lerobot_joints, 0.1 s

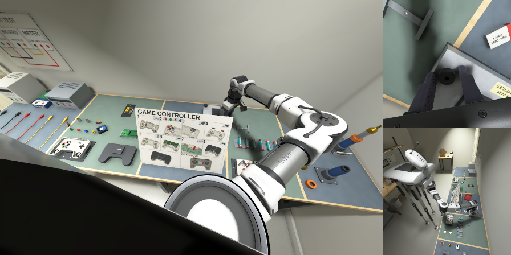R joints 42 95 -105 86 -83 75 164, 811 2 72, 0 1 -100, -86 52 0, 36. Torso joints 676. Base. Head 21 54. Camera 239 26 658, 56 21 -80, 35 -94 0
{"j1.pos": 41.5, "j2.pos": 95.4, "j3.pos": -104.9, "j4.pos": 86.2, "j5.pos": -83.2, "j6.pos": 75.2, "j7.pos": 164.3, "grip.pos": 33, "t1.pos": 675.8, "forward.pos": 0.0, "left.pos": 0.0, "turn_left.pos": 0.0, "pan.pos": 20.5, "tilt.pos": 53.5}

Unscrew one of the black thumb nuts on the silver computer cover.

{"j1.pos": 41.5, "j2.pos": 95.4, "j3.pos": -104.9, "j4.pos": 86.2, "j5.pos": -83.2, "j6.pos": 75.3, "j7.pos": 164.3, "grip.pos": 12, "t1.pos": 675.8, "forward.pos": -0.2, "left.pos": 0.0, "turn_left.pos": 0.0, "pan.pos": 20.5, "tilt.pos": 53.5}
